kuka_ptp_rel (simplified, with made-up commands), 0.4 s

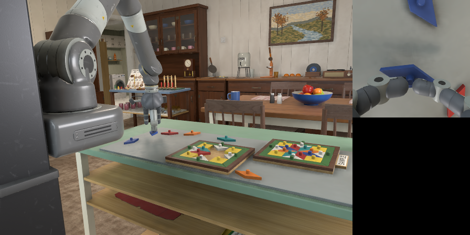R joints -25 41 0 101 -7 40 -37, 581 244 68, 5 5 -100, 67 74 7, 4, tips 0 -16 158, 30 112 167, 0 12 160, -30 112 167. Torso joints 739. Base. Camera -268 -619 357, 75 64 -19, 64 -77 -4

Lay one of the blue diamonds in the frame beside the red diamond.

PTP_REL {A1 -0.01, A2 -0.57, A3 -0.01, A4 0.15, A5 -0.16, A6 0.47, A7 -0.09}
GRIP(0.0)
SET_thumb({thumb_x 0.0, thumb_y 1.0, thumb_z 0.1})
SET_index({index_x 0.0, index_y -10.0, index_z 5.8})
SET_middle({middle_x 0.0, middle_y -1.1, middle_z -0.7})
SET_ring({ring_x 0.0, ring_y -9.6, ring_z 5.4})
